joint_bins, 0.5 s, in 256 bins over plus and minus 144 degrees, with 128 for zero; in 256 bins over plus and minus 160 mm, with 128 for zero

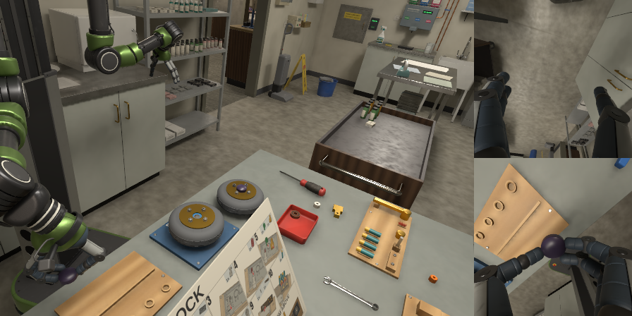R joints 45 9 83 39 -82 103, 455 -502 97, 0 0 -100, -87 -49 0, 23, tips 0 -21 129, 12 23 131, -12 16 129. L joints 63 -8 118 -43 -111 -86, 166 549 194, 4 13 -99, -98 17 -1, 126, tips 0 75 145, 12 -74 147, -12 -74 147. Torso joints 845. Base. Camera 816 -837 648, -14 85 -50, 97 23 12

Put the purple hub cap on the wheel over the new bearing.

115 129 128 128 126 127 14 128 128 129 128 128 128 128 128 128 128 128 128 128 128 128 255 128 128 128 128 128 128 128 128 128 128 128 128 128
